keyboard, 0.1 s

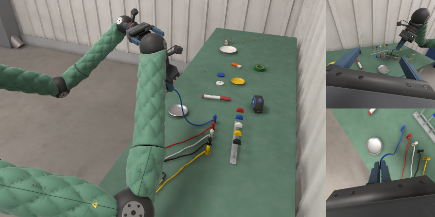R 22 521 861, 27 92 30, 74 1 -68, 6. L -53 433 1141, 66 7 -74, -74 17 -65, 110. Camera 707, 0 58 81, 100 1 0

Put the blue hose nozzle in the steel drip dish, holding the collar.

R> d4 r2 w6 e4 x6
